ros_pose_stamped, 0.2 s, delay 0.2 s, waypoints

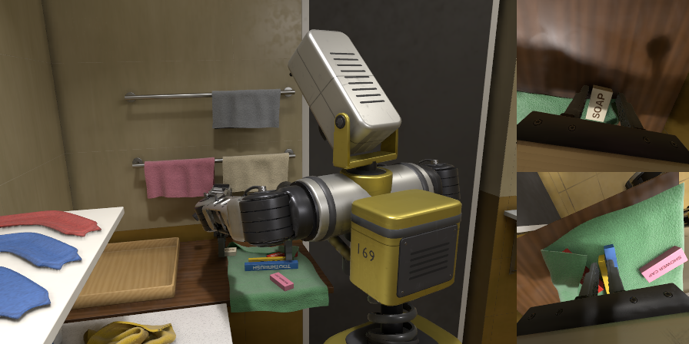R 427 -34 41, 0 0 -100, -92 38 0, 16. L 612 128 20, 4 3 -100, 92 -40 2, 50. Base. Camera -528 501 571, 89 -41 -23, -42 -91 -3
right_pose: {position: {x: 0.4268, y: -0.0336, z: 0.0414}, orientation: {x: 0.556, y: -0.831, z: 0.000, w: 0.000}}
right_gripper: {position: 0.0160}
left_pose: {position: {x: 0.6116, y: 0.1278, z: 0.0198}, orientation: {x: -0.837, y: -0.547, z: -0.026, w: 0.003}}
left_gripper: {position: 0.0497}
base: {forward: 0.0000, left: 0.0000, turn_left: 0.000}

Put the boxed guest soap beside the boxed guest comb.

right_pose: {position: {x: 0.4312, y: -0.0310, z: 0.0563}, orientation: {x: 0.572, y: -0.820, z: -0.001, w: 0.003}}
right_gripper: {position: 0.0089}
left_pose: {position: {x: 0.6122, y: 0.1304, z: 0.0196}, orientation: {x: -0.835, y: -0.550, z: -0.017, w: 0.003}}
left_gripper: {position: 0.0467}
base: {forward: 0.0004, left: 0.0000, turn_left: 0.000}
